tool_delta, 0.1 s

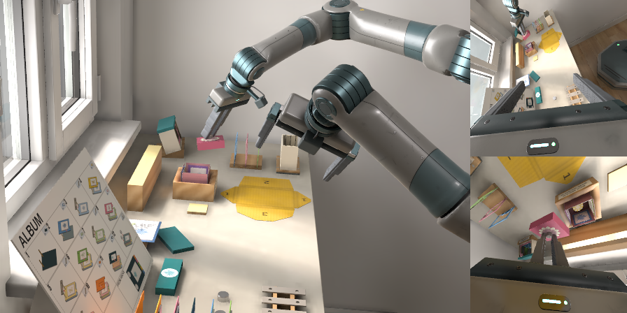R -38 635 1832, -38 87 32, -65 0 -76, 15. L 137 446 1177, -15 68 72, 92 36 -15, 128. Base. Camera 784, 2 36 93, 100 -6 0

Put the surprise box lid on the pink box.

R520563503507497511495 L500500500500500500500
